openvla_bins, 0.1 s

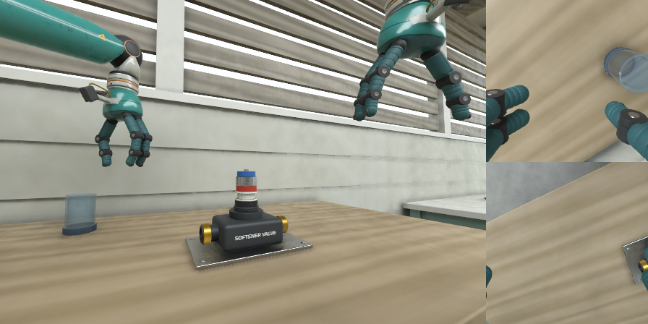R 253 -78 289, 0 100 -5, -100 -1 -4, 126, tips 0 -75 146, 12 74 147, -12 74 147. L -263 -6 418, 0 100 -6, -94 2 33, 65, tips 0 42 145, 12 -40 146, -12 -40 146. Base. Camera 981, 0 -100 5

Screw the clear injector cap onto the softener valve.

128 128 128 128 128 128 255 128 128 128 128 128 128 128 128 128 112 133 131 128 122 128 132 128 128 128 128 128 128 128 128 128 128 128 128
